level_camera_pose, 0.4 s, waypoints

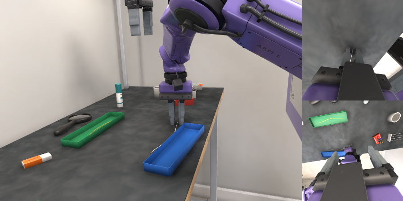R -27 -18 786, 0 100 0, 35 0 94, 94. L 66 258 712, 0 100 0, 98 0 -22, 17. Camera 270, -2 26 97, 100 6 0
R493495447500600500535500594094 L516564428500600500598500478017

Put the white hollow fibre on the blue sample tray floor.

L516565428500600500597500477009
